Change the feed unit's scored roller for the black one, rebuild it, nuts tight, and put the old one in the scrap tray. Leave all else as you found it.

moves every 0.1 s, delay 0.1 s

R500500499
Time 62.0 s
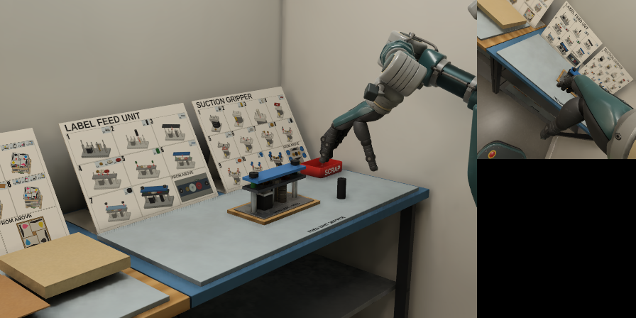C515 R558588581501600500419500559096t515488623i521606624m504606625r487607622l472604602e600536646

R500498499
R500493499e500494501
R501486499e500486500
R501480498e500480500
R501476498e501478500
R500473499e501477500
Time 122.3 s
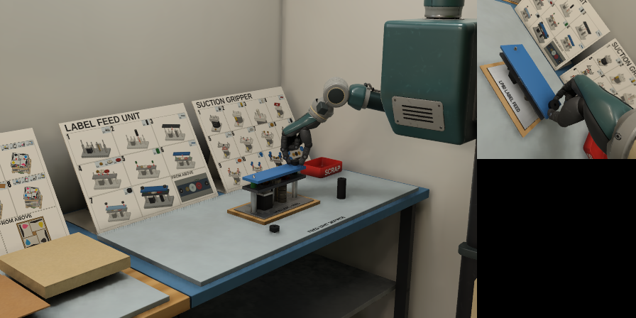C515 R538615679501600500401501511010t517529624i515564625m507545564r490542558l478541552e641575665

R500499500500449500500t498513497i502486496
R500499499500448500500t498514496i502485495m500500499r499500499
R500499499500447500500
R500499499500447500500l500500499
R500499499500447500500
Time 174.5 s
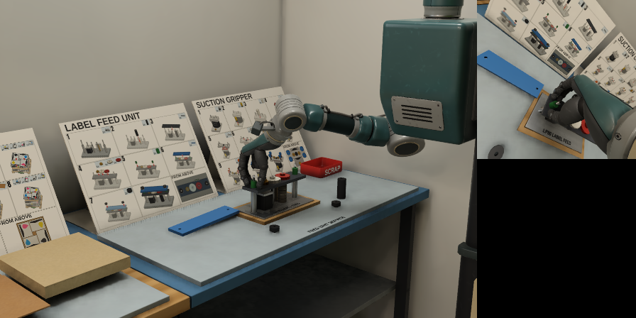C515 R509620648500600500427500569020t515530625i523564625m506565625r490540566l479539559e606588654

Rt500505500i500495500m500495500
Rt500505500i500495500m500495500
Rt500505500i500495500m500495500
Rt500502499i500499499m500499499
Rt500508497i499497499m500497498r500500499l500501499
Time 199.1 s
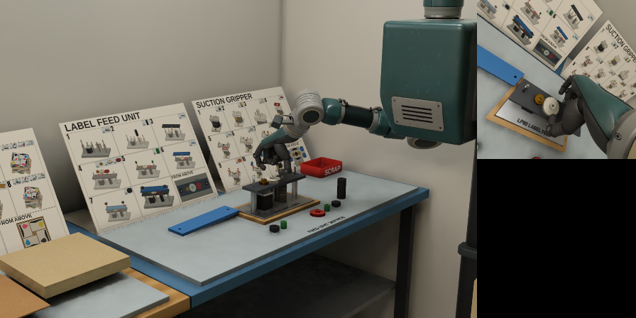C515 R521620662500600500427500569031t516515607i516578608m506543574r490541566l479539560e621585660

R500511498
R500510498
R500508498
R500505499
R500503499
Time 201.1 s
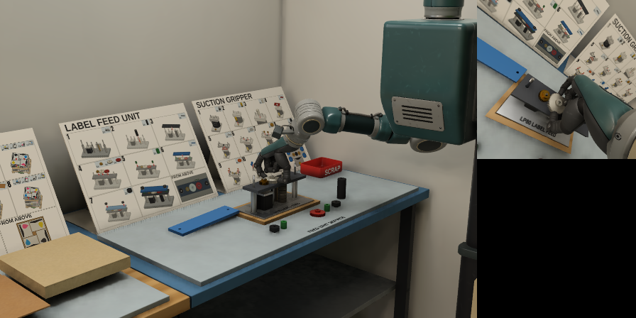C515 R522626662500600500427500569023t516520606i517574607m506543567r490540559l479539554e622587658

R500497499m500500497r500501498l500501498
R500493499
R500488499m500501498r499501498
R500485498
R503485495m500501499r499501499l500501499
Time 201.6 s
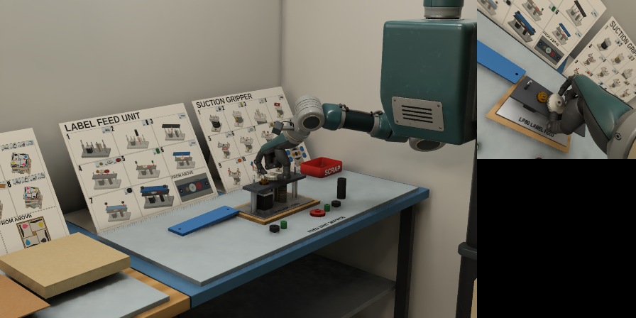C515 R522621662499600500427500569024t516520606i517574607m506544563r490541557l479540552e622586659

R509486489
R518493481
R527505472500500499500
R532518466e528506492
R533528465e530507489
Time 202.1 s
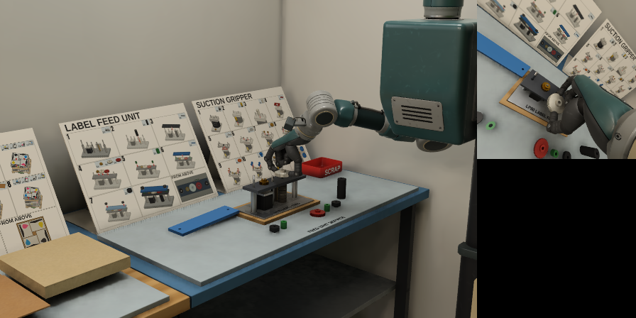C515 R532621652500600500427500569024t516520606i517574607m506545563r490542556l478541551e630587658

R528536470e529509487
R522543476e524510485
R514541484
R507535492
R502525496
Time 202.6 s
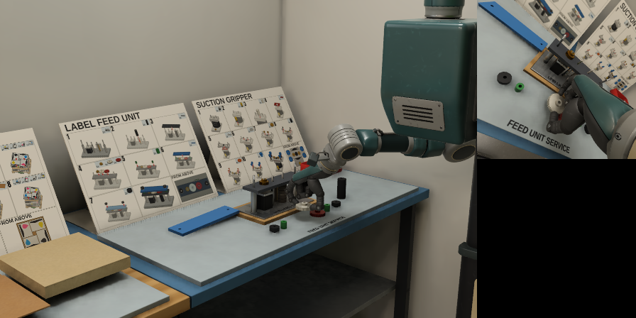C515 R543641641500600500427500569024t516520606i517574607m506545563r490542556l478541551e640592651

R500516498
R500508499
hold
hold
hold
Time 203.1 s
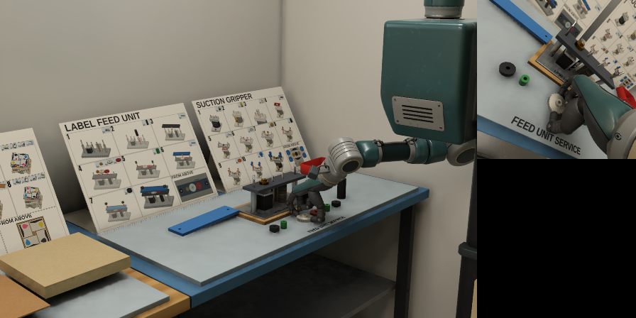C515 R543645641500600500427500569024t516520606i517574607m506545563r490542556l478541551e641593650

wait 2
Rt500503499i500497499
R500498499t500501500i500499500
Rt500499500i500501500
R500497499t499498500i500501500
R500495498t498497500i500502500
R500490498i500503500
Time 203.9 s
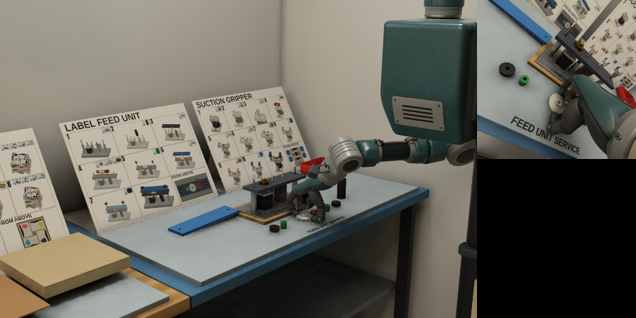C515 R543644641500600500427500569027t516519606i517576608m506545563r490542556l478541551e641593650

R498480499t500497500m500500501
R495469502t502503500i500497500m500499512r500498510l501498509
R487460506t502505500i500495500e484492514
R478457511i500495500e474491516
R467461517t500501500i500499500m500500502
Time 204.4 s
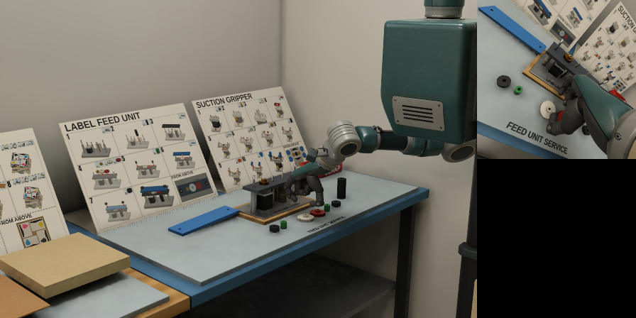C515 R539630643500600500427500569024t516520607i517574608m506543574r490540565l479539559e634590655

R461469521t500502499i500497499m500500498r500501499l500500499
R459477522t500501500i500499500m500500499r501500500l500499500
R462484520t500499500i500498500l500500499
R471494515t500500501i500500501m500500501r500500501l500500501
R481501509m500500501
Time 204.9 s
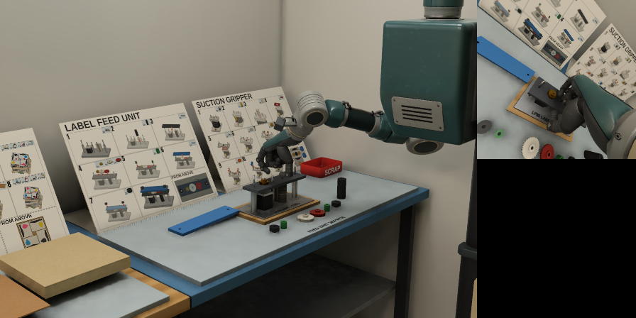C515 R519618654501600500427501569021t516522606i517571607m506544573r491540566l479539559e615587657

R491502504t500501500
hold
hold
hold
hold
R500504499
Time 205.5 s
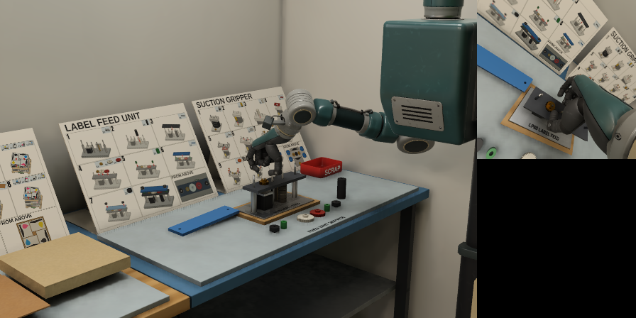C515 R516618656500600500427500569020t516522607i517572608m506544574r490540567l479539560e614587657

R501508500
R501511500
R500512499
R500511498
R500508498e502500500
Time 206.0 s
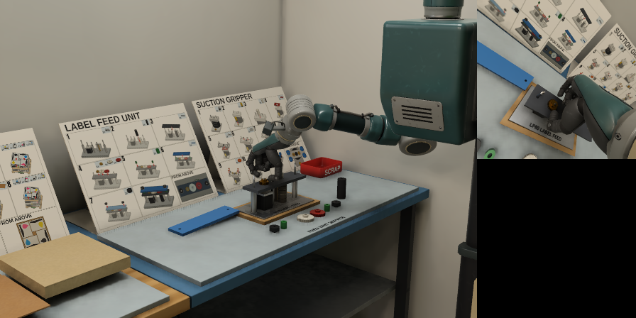C515 R516623656500600500427500569020t516522607i517572608m506544574r490540567l479539560e615589656

R500505499e502499501
R500503499e501499501
hold
R500500499
Rt500502500i500497500
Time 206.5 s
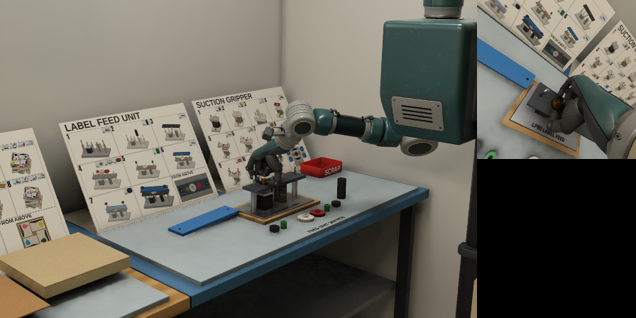C515 R516625656500600500427500569020t516522607i517572608m506544574r490540567l479539560e615588656

Rt501505500i501495500
Ri501495500
Ri501495500
Ri500495500
Rt500502500i500495500
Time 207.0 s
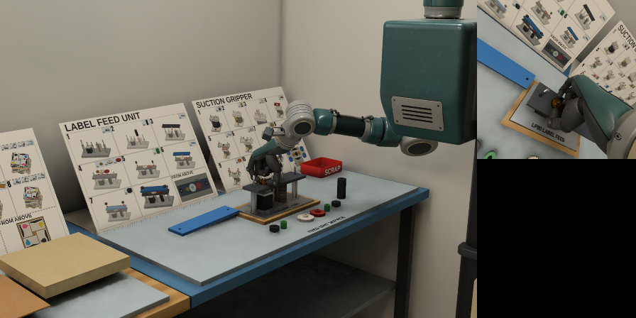C515 R516625656500600500427500569013t517527607i518566608m506544574r490540567l479539560e615588656

Rt500503500i500495500
Rt500500499i500499499r500500499l500500499
Rt500502498i500497498m500500498r500500498l500500498
Rt500505497i501495497m500500497r500500497l501500497
Rm500500497r500500497
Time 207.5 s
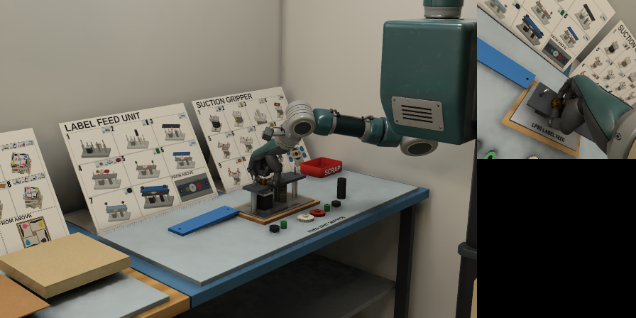C515 R516626656500600500427500569010t517528606i518563608m506544573r490540565l478539559e615588656

Rt501505498i501493497m500500497r500500497l501501497
Rm500500497r500500497
Rm500500497r500500497l501500498
Rm500500497r500500497l500500498
R500499499
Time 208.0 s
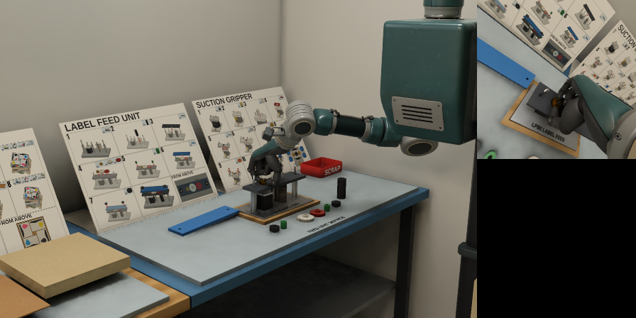C515 R516625656500600500427500569009t518530606i518563608m506544568r490540560l479540554e615588656

R500495499t499504498m500500497r500501497l500500498
R500490499
R500486498m500500497l500501498
R501485497
R505486492m500501498r500501499
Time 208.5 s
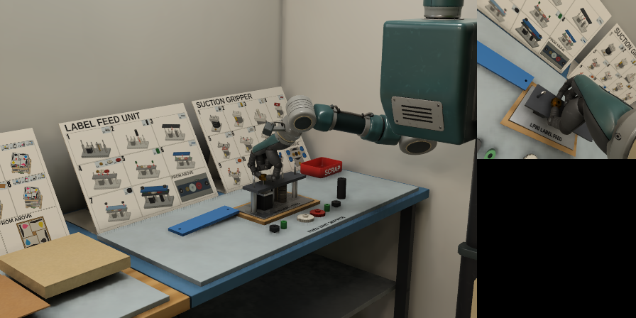C515 R516621656500600500427500569009t518530606i518563608m506544564r490541557l479540552e615588657

R510489485
R518501475500501500500
R524513467r499501499l500501499
R527525462
R527531463e524513486
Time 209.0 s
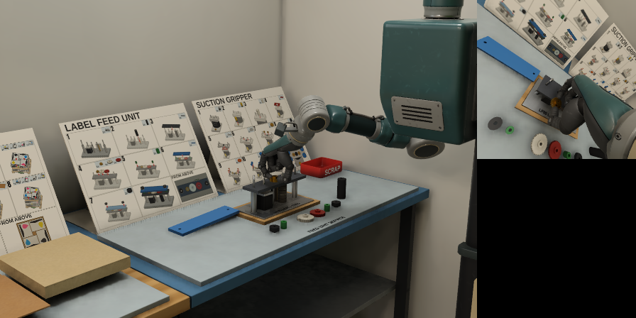C515 R524622645500600500428500569009t518530606i518563608m506545562r490542556l478541551e619590655

R522538468e522511487
R517541476
R510537485
R505529492
R501519497
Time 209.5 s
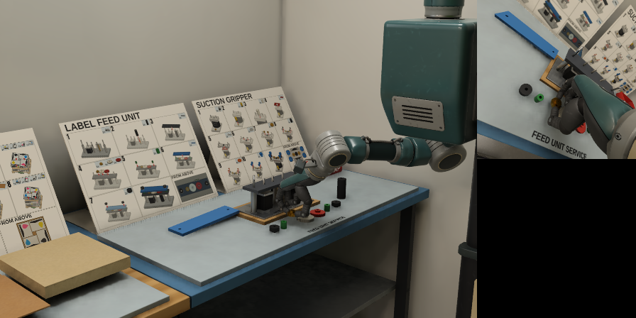C515 R534642633500600500428500569009t518530606i518563608m506545562r490542556l478542551e630597647

R500512498
R500505499
hold
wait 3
Rt500502499i501496498
R500499499t499500500i500499500
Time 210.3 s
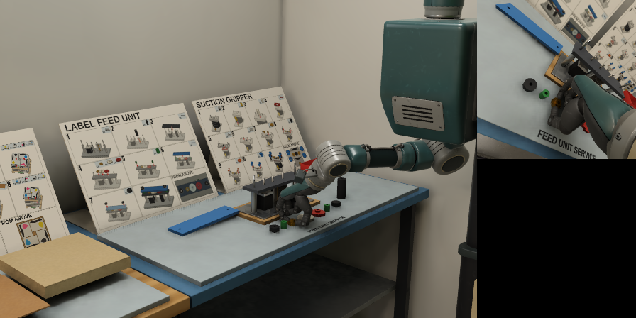C515 R534645633500600500428500569009t518530606i518563608m506545562r490542556l478542551e631598646

R500498499t500499500i500501500
R500497499t500498500i500502500
R500495499t500497500i500502500
R500491499t500497500i500502499
R500481500t499494500i499506499m500499504r500500503l500499503
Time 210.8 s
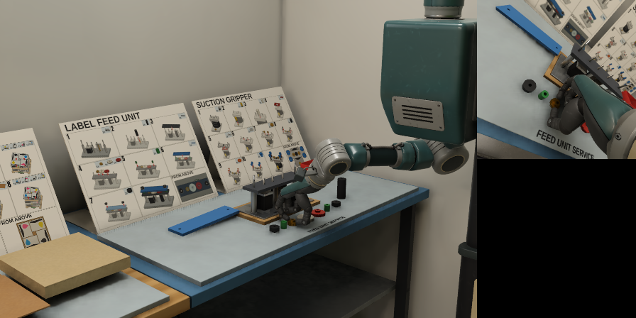C515 R534643633500600500428500569013t518527607i518566608m506545562r490542556l478542551e631597646

R499471502t499496500m500498507r500499504
R496462508i499504500m500498507r501497504l501498506e492489515
R494458515m500500506r500499505l501499503
R492458524m500501505l500500503
R490462531500499500500r500500504l500500502
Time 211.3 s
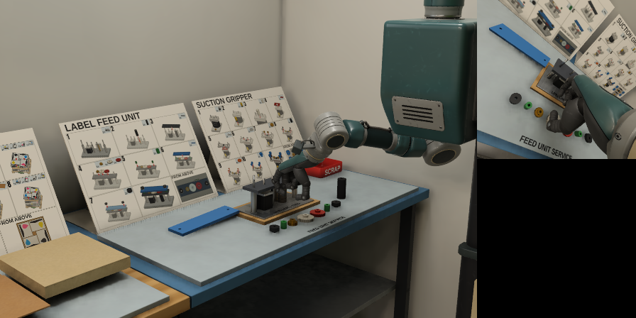C515 R532624640500600500428500569020t517523607i517571607m506543572r490541563l478540556e626592653

R488466537r500500502
R487471539m500500501r500500502l501500501
R487477537r500500502l501500501
R489483533
R492491525l500499501
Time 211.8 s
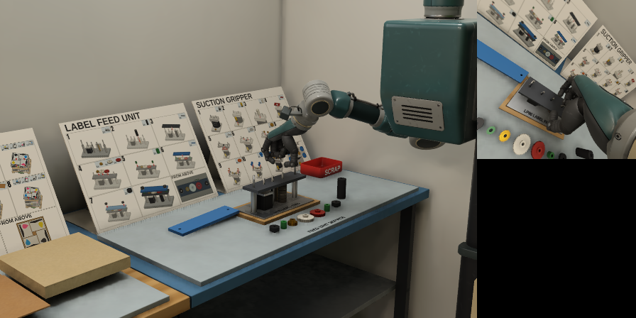C515 R525611659500600500427500569020t517522607i517571607m506543574r490540566l479540559e622584661

R495498516
R498502507e501496504
hold
hold
hold
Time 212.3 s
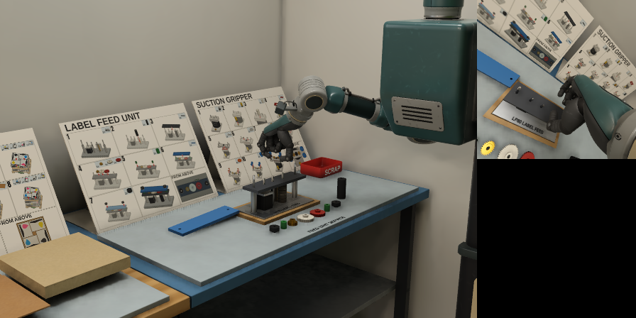C515 R523611664500600500427500569020t517522607i517571607m506543574r490540566l478539559e622582662

hold
Rt500499501i500501502m500500501
Rt501495509i500508511m499501512
Rt502483516i501521517m499513533
Rt499472515i505528513m499544547
Rt500473507i505521505m501557536
Rt497482501m501548516
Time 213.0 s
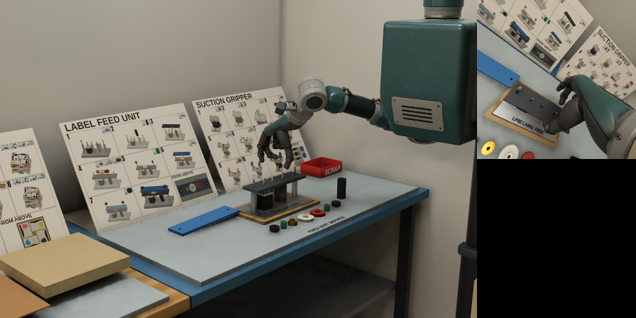C515 R523611664500600500427500569081t517495624i520601625m505581624r490540566l478539559e622582662

Ri503505500m501525502
hold
hold
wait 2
R499506499t500510501i500490501m500495499
R499513499t500515501i500485501m500489499
